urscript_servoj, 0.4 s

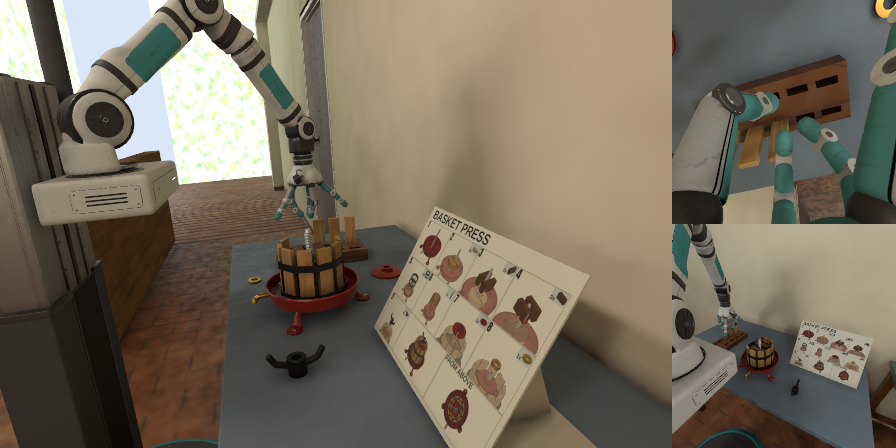R joints -33 40 102 0 38 -74, 511 287 185, 0 -1 -100, -29 96 -1, 28, tips 0 -22 146, 111 -36 131, 13 18 146, -13 18 147, -113 -36 129. Torso joints 785. Base. Camera 355 -943 470, 19 95 -26, 97 -21 -7
servoj([-0.5679, 0.7046, 1.7856, -0.0067, 0.6581, -1.2878])
rq_move(210)
set_thumb([0.000, -0.022, 0.146])
set_index([0.111, -0.036, 0.131])
set_middle([0.013, 0.018, 0.146])
set_ring([-0.013, 0.018, 0.147])
set_little([-0.113, -0.036, 0.129])
set_torso([0.785])
set_base([0.000, 0.000, 0.0000])

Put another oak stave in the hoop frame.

servoj([-0.6559, 0.9072, 1.4567, -0.0031, 0.7728, -0.9375])
rq_move(209)
set_index([0.113, -0.037, 0.129])
set_base([0.000, 0.000, -0.0001])
